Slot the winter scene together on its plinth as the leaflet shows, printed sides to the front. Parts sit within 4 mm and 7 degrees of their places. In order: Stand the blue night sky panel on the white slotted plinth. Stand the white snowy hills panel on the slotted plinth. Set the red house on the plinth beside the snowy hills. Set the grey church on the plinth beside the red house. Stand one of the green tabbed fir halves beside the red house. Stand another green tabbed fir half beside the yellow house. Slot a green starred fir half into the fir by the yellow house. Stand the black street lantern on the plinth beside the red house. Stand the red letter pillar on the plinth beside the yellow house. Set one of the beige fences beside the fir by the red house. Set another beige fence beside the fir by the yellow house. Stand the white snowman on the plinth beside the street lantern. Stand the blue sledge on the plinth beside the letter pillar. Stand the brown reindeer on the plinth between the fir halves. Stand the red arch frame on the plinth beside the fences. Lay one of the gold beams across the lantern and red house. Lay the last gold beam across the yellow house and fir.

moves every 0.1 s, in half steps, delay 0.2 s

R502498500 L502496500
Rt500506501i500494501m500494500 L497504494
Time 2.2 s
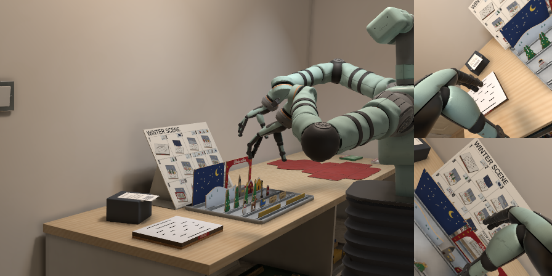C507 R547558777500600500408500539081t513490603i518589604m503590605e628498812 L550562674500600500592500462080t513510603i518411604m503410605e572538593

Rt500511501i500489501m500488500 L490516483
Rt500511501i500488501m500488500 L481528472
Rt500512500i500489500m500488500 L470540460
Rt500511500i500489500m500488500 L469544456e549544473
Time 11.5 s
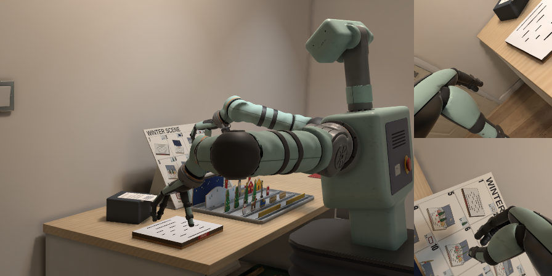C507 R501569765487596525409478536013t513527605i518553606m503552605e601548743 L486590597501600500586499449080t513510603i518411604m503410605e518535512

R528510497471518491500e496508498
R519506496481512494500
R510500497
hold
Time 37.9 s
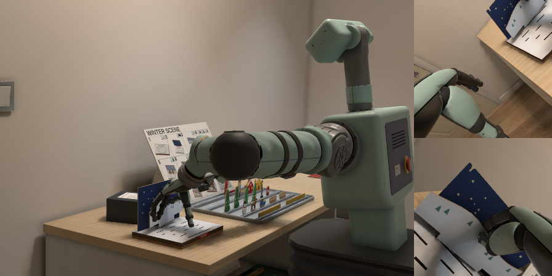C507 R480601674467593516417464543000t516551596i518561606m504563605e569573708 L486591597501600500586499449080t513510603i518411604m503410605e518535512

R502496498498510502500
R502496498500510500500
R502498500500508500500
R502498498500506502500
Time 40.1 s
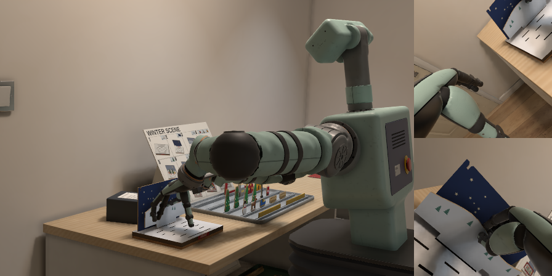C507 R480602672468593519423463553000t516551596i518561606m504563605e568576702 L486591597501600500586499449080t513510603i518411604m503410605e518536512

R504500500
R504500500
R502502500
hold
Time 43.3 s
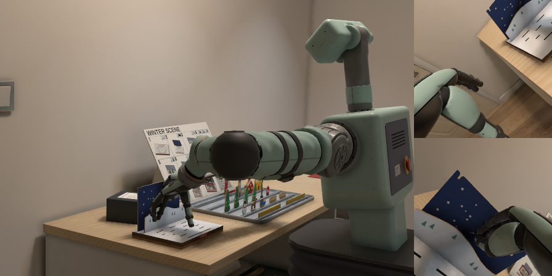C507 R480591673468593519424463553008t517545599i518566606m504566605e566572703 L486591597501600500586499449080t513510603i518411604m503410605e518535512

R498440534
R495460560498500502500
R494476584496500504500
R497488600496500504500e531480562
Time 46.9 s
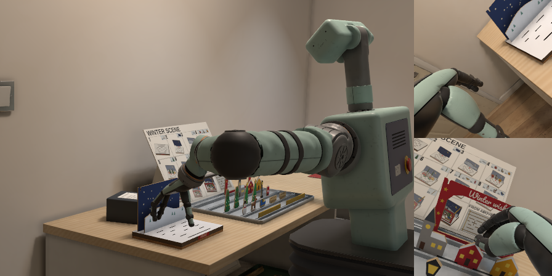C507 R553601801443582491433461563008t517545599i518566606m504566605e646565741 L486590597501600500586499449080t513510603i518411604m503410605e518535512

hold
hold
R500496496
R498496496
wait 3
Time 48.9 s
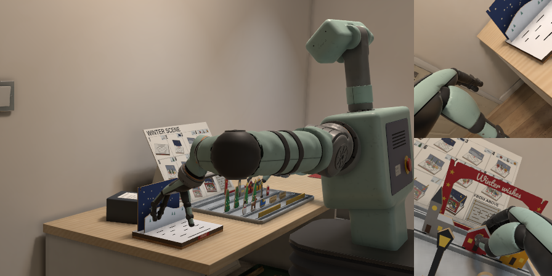C507 R552611801444582490433462563007t517546599i518566606m504566605e642572739 L486590597501600500586499449080t513510603i518411604m503410605e518535512

Rt501503498m500498500
Rt501503498m500498500
Rt501503498m500498500
Rt501503497
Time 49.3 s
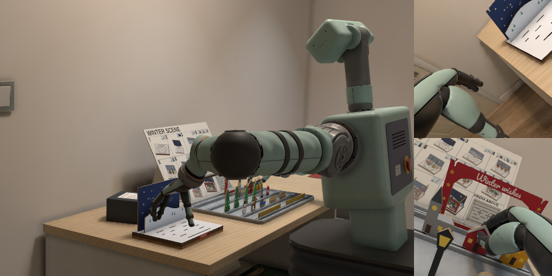C507 R552611801444582490433462563000t518551596i518563606m504562605e642572739 L486590597501600500586499449080t513510603i518411604m503410605e518536512

Rt501503497
Rt501504497m499498500
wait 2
R500474498
R498450496
R493432491
R482420482t499500501m501500500e514436520
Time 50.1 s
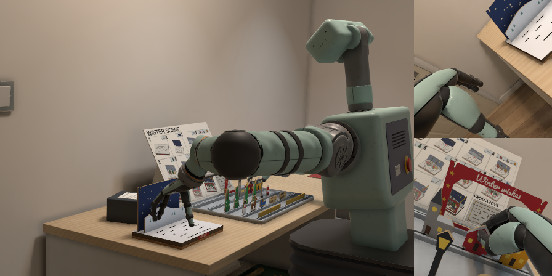C507 R552607801444582490433462563000t519553595i518563606m503561605e644569740 L486590597501600500586499449080t513510603i518411604m503410605e518535512

R464422464t500500501
R446428448
R435438436t500499501
R433450430
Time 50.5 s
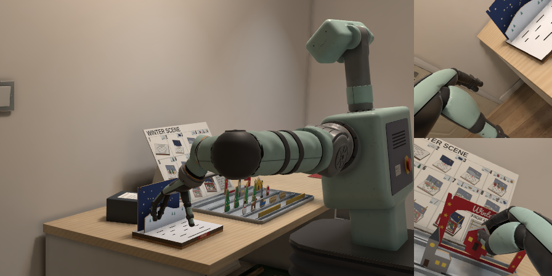C507 R546592795444582490433462563000t519552596i518563606m504561605e645553744 L486590597501600500586499449080t513510603i518411604m503410605e518536512

R432464424t500498501
R431474420
R431480418
R435482418t499502498
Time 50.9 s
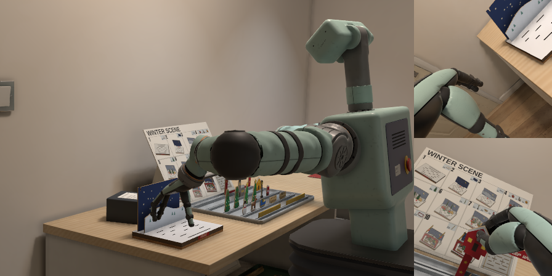C507 R531583780444582490432462563000t519551597i518563606m504561605e639546747 L486591597501600500586499449080t513510603i518411604m503410605e518536512

R437482416
R437480412t499503498
R440480411t500503498
R444482409t501504498
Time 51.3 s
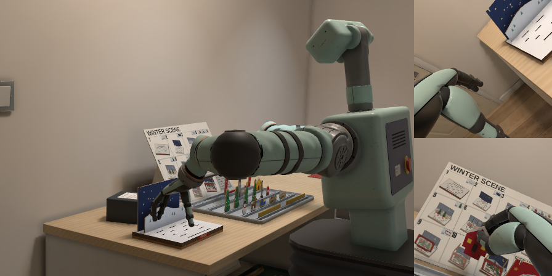C507 R516579761444582490433462563000t518551596i518562606m504561605e629556746 L486590597501600500586499449080t513510603i518411604m503410605e518535512

R448482408
R448482406
R450484406t500502499
R455484404t500500499
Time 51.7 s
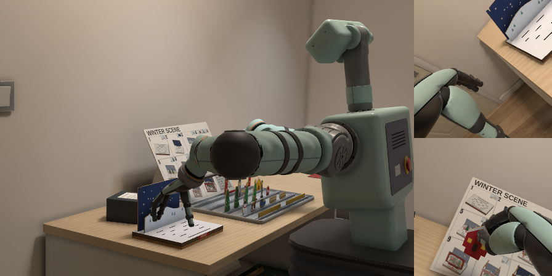C507 R503576741444582490433462563000t518553595i518563606m504561606e614563743 L486590597501600500586499449080t513510603i518411604m503410605e518535512

R459482403
R461482401e425512465
R463482399t500501500e426508461
R465482399e427510455
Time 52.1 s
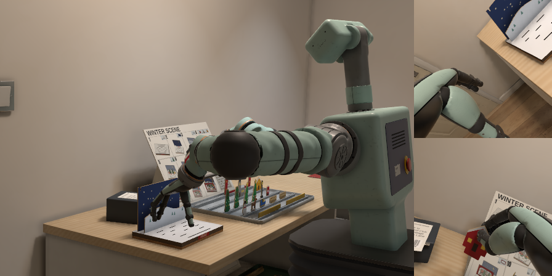C507 R494573723444582490433462563000t518552595i518563606m504561606e602567738 L486591597501600500586499449080t513510603i518411604m503410605e518535512

R469484398e429510450
R471486398e432508444
R475488399e436506440
R479494399e443508437
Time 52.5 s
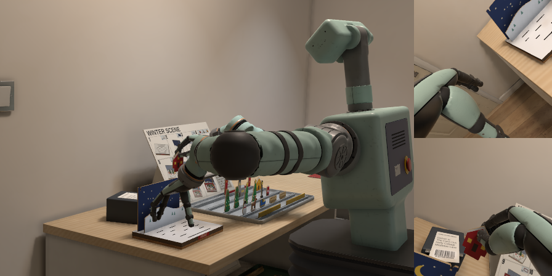C507 R485570701444582490433462563000t518552596i518563606m504561606e585569728 L486591597501600500586499449080t513510603i518411604m503410605e518535512

R483510405e454512440
R485530416e466518444
R489552422e478526447
R492570429e488530450
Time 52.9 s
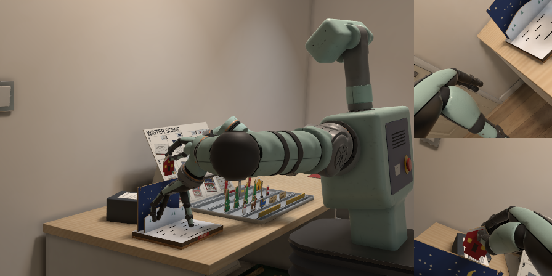C507 R479571676444582490433462563000t518552596i518563606m504561606e571573711 L486591597501600500586499449080t513510603i518411604m503410605e518536512

R495580435e495530455
R496584443e499528460
R499580460e503526470
R502574478e508522481
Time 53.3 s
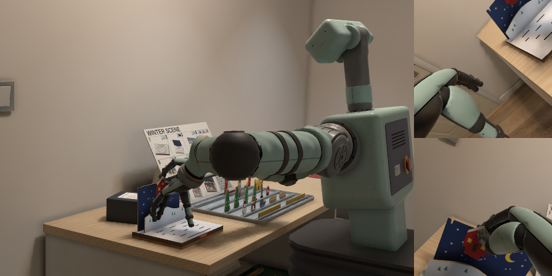C507 R477586662444582490433462563000t518552596i518563606m504561606e569578703 L486591597501600500586499449080t513510603i518411604m503410605e518535512

R503556492e507514491
R502536500
R504516500
R504502500
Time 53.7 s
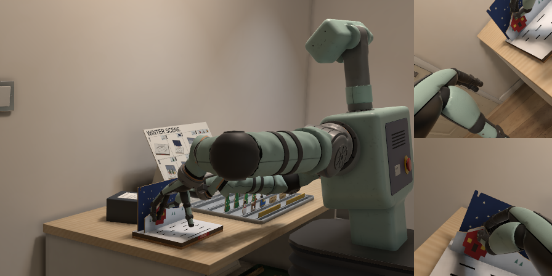C507 R477603656444582490433461563000t518552596i518563606m504561606e571583698 L486591597501600500586499449080t513510603i518411604m503410605e518536512

hold
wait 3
R504496502
hold
hold
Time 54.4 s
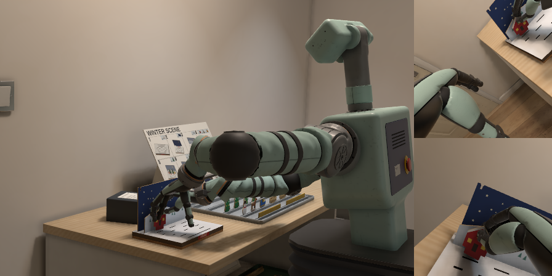C507 R477605656444582490433462563000t518552596i518563606m504561606e571583698 L486591597501600500586499449080t513510603i518411604m503410605e518536512

hold
R504496502498494500500
R504496504498488500500
R503498506498486500500
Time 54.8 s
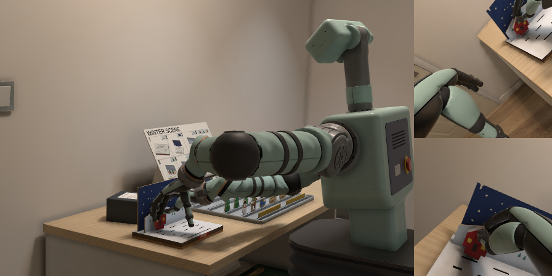C507 R477604656444582489432462562000t518552596i518563606m504561606e571583699 L486591597501600500586499449080t513510603i518411604m503410605e518536512

R504498504498486498500
R504496502498488498500
R504496502498490500500
R504496502498490500500
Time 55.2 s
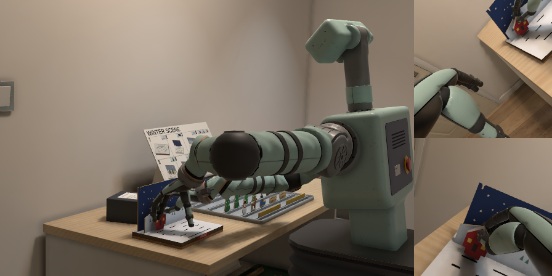C507 R477605657446583482425463556000t518552596i518563606m504561606e572581704 L486591597501600500586499449080t513510603i518411604m503410605e518536512

R504496502498490500500
R502496504498492500500
R502496502498494498500
hold
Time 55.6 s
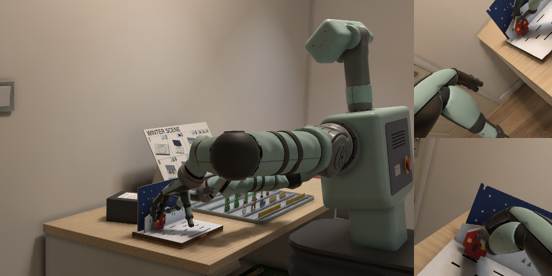C507 R477605657448582477422464551000t518552596i518563606m504561606e573579707 L486591597501600500586499449080t513510603i518411604m503410605e518535512

hold
R504498500500498500500
R504500500
R502500500498498500500
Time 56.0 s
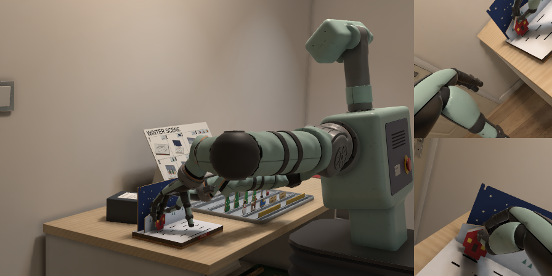C507 R477605657449583476420465549000t518552596i518563606m504561606e573579708 L486591597501600500586499449080t513510603i518411604m503410605e518535512

R502502500
hold
R504502500
R504504500e498496502
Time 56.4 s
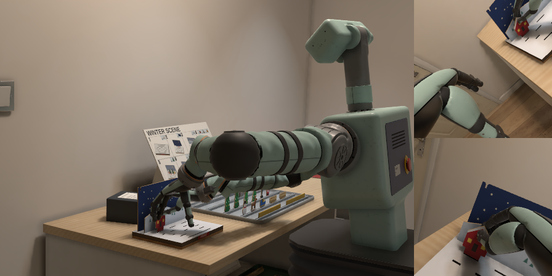C507 R477606657450583475420466549000t518552596i518563606m504561606e573579708 L486591597501600500586499449080t513510603i518411604m503410605e518535512

R502504500
hold
hold
hold
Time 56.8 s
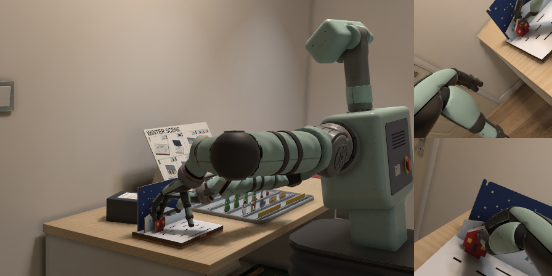C507 R477607657450583475420466549000t518552596i518563606m504561606e573579708 L486591597501600500586499449080t513510603i518411604m503410605e518535512

R504502500
R502508502
R502508502
R502506500
R502502500
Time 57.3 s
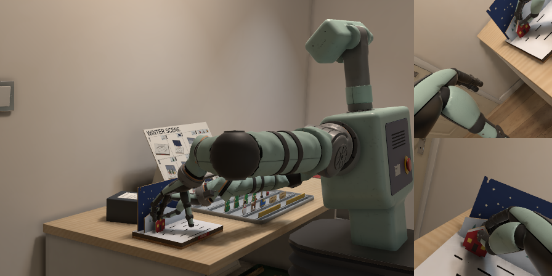C507 R477608657450583475420466549000t518552596i518563606m504561606e573579708 L486591597501600500586499449080t513510603i518411604m503410605e518535512

hold
R504498500
hold
hold
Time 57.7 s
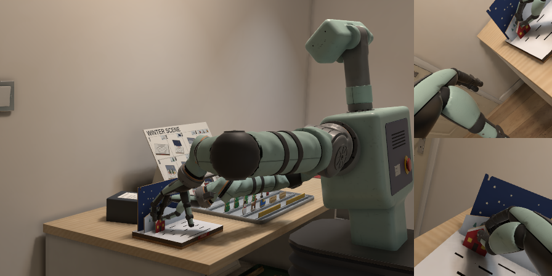C507 R477609657450583475420466549000t518552596i518563606m504561606e574580707 L486591597501600500586499449080t513510603i518411604m503410605e518535512

hold
R502498500
hold
R502498500
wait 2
Rt500494504i500502500m500502500
Rt501494504
Rt501494504
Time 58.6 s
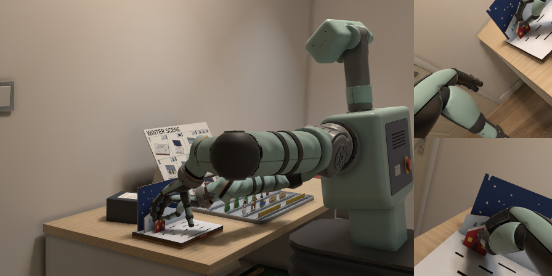C507 R477610657450583475420466549000t518552596i518564606m504562606e574580707 L486591597501600500586499449080t513510603i518411604m503410605e518535512

Rt499496502i500502500m500502500
hold
Rt498499500m500502500
hold
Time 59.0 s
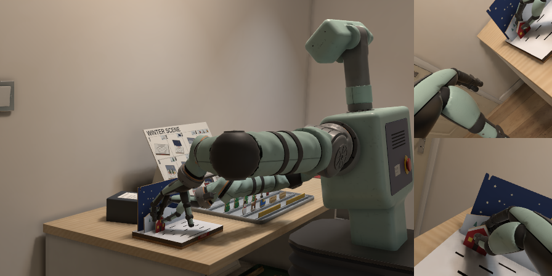C507 R477610657450583475420466549006t519546600i518566606m504564606e574580707 L486591597501600500586499449080t513510603i518411604m503410605e518535512

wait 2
R502476500m499501499
R504454500
R506440505e492476513
R507436511e494470519
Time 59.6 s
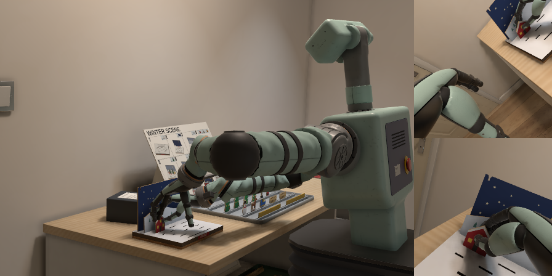C507 R477606657450583475420466549008t517545600i518566606m503565605e573579708 L486591597501600500586499449080t513510603i518411604m503410605e518535512

R517446530502500500500m501500501e505476531
R529464550502502498500e521484543
R538480569504502498500e536488552
R545488584506502499500e550486560
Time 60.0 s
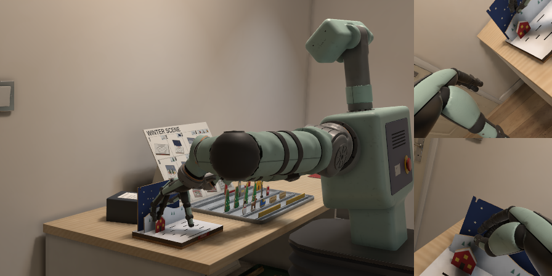C507 R480595662450583476420466549008t517545600i518566606m503566605e575574715 L486591597501600500586499449080t513510603i518411604m503410605e518536512

R546494590508504497500e556484561
R548496590508504497500e556480557
R548496590508504497500e560478555
R548496590509506495500e561474551
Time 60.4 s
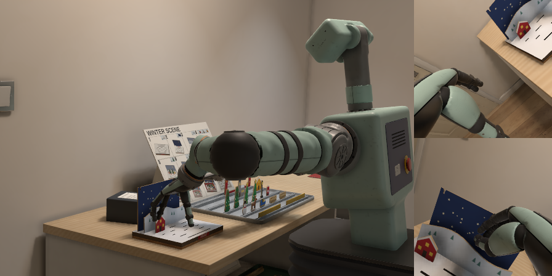C507 R488593678451585481420465549008t517545600i518566606m504566606e584571725 L486590597501600500586499449080t513510603i518411604m503410605e518535512

R548496590511506495500e561470545
R548494590511504495500
R548494590511504495500
R548496590511506495500
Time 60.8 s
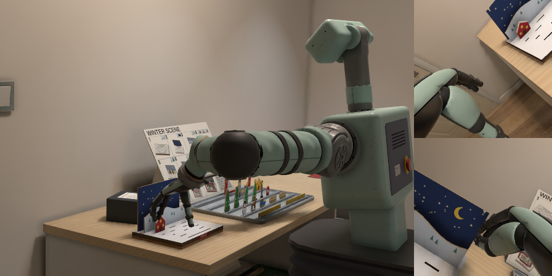C507 R499593700453587490421463549008t517545600i518566606m504566606e601564739 L486591597501600500586499449080t513510603i518411604m503410605e518535512

R546496590511506495500e561462527
R546496590513506495500e560458523
R548496588513506495500e558462519
R548496588511506495500e557464514
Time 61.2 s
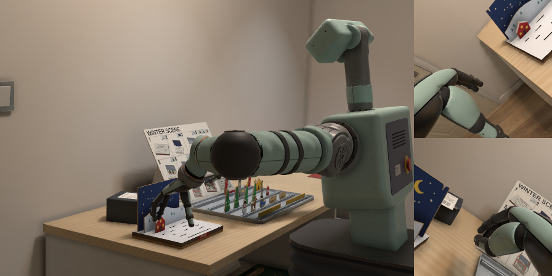C507 R510592721455589498422462549008t517545600i518566606m504566606e616556745 L486591597501600500586499449080t513510603i518411604m503410605e518536512

R546496588511506495500e553464510
R546494588510506497500e550462506
R548496590510506497500
R548496588511504495500
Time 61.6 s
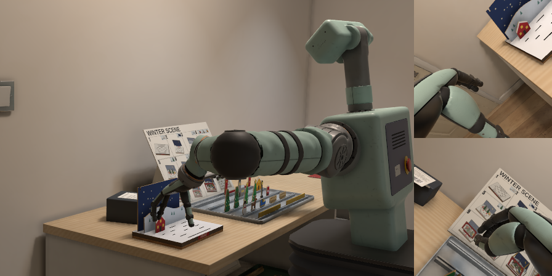C507 R520592741458591508423460549008t517545600i518566606m504566606e628547747 L486590597501600500586499449080t513510603i518411604m503410605e518535512

R546494588511504495500
R546496588508506497500
R546496588508504497500
R547496586508504497500
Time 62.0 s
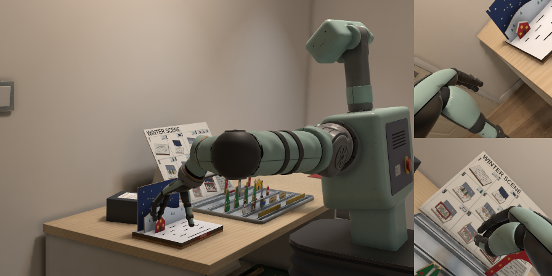C507 R530591761461591516423459549008t517545600i518566606m504566606e638541747 L486590597501600500586499449080t513510603i518411604m503410605e518535512

R542498577506504499500
R537502565504502498500
R525508545502502498500
R513512524
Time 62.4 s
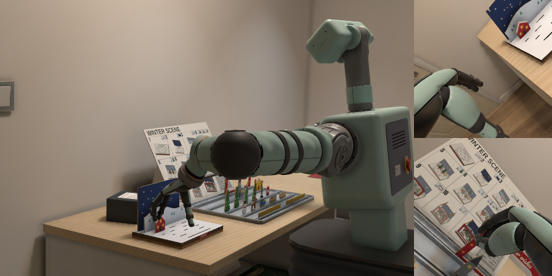C507 R539592779464591521423458549008t517545600i518566606m504566606e643537746 L486590597501600500586499449080t513510603i518411604m503410605e518535512

R507508509
hold
R502498498502500500500
hold
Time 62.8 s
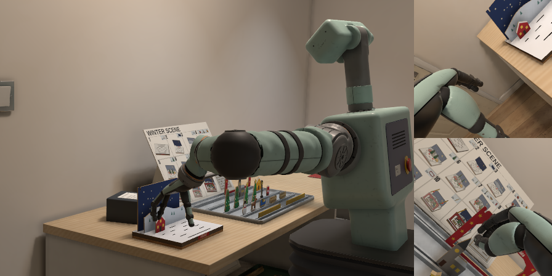C507 R542594785464591522424458549008t517545600i518566606m504566606e643538746 L486590597501600500586499449080t513510603i518411604m503410605e518535512

hold
R500496498
hold
R500498498
R500502500
R500504502
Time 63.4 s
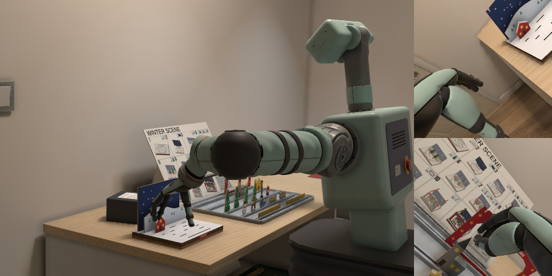C507 R542594785464591523424458548008t517545600i518566606m504566606e643538746 L486590597501600500586499449080t513510603i518411604m503410605e518535512

R500506500
R500510498
R502518498
R502524498
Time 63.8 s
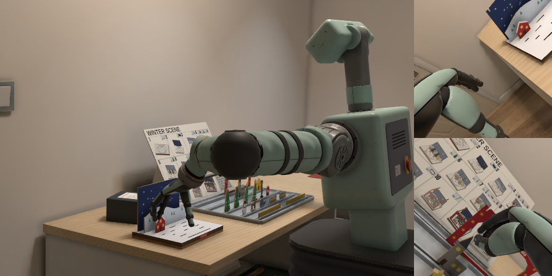C507 R542596785464591523423458548008t517545600i518566606m504566606e642539746 L486590597501600500586499449080t513510603i518411604m503410605e518535512

R502526498
R502528498
R500526500e488516501
R500520498e490512501
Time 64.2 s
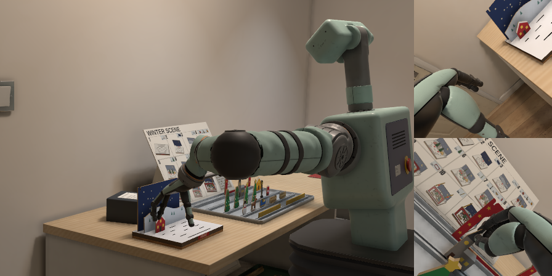C507 R542602785464591523423458548008t517545600i518566606m504566606e642545746 L486590597501600500586499449080t513510603i518411604m503410605e518535512

Re496508500
hold
Ri500501500
R502498498
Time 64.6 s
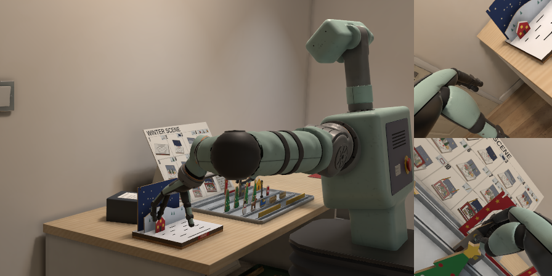C507 R542606785464591523424458548008t517545600i518566606m504566606e641546746 L486590597501600500586499449080t513510603i518411604m503410605e518536512

hold
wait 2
R500496496
hold
hold
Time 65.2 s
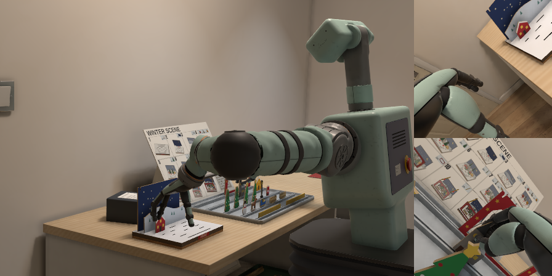C507 R542606785464591523424458549009t517545600i518567606m504566606e641546746 L486590597501600500586499449080t513510603i518411604m503410605e518536512

hold
Rt501505497i500496500m500497500
hold
Rt501505497
Rt501506497i500496500m500497500
hold
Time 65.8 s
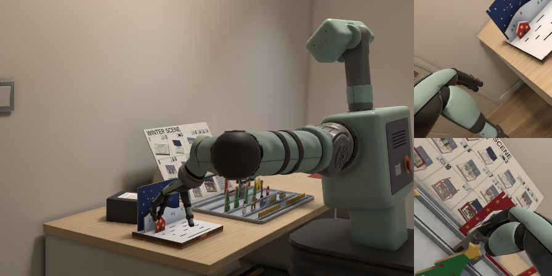C507 R542606785464591523424458549003t518548598i518564606m504563606e641546746 L486590597501600500586499449080t513510603i518411604m503410605e518536512

Rt501506497
hold
Rt501504497
Rt500502498i500498500
Rt500500499
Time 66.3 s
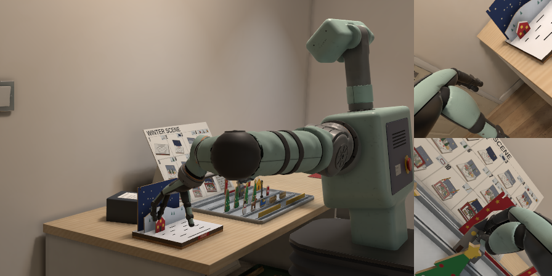C507 R542606785464591523424458548000t519552596i518562606m504561606e641546746 L486590597501600500586499449080t513510603i518411604m503410605e518536512

Rt500499500i500497500
Rt500498500
R502494498
R502478498
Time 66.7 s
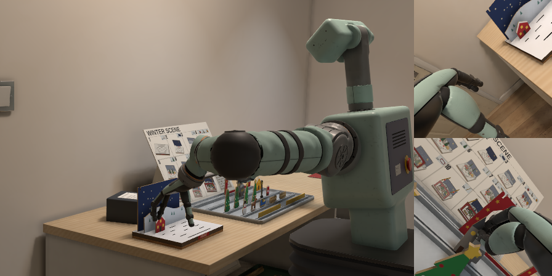C507 R542606785464591523424458548000t519552596i518562607m504561606e641546746 L486590597501600500586499449080t513510603i518411604m503410605e518536512

R500458498
R497444492
R492442479
R483454458
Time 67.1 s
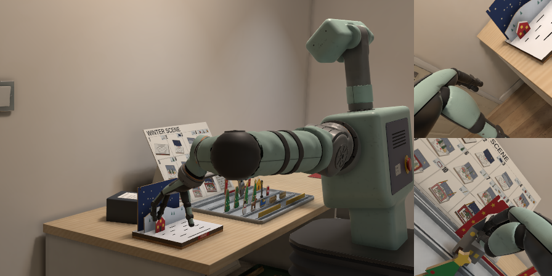C507 R541600784464591523424457548000t519550596i518560607m504561606e641541746 L486590597501600500586499449080t513510603i518411604m503410605e518536512

R471468436
R461480421
R458488411
R456490408e461522506
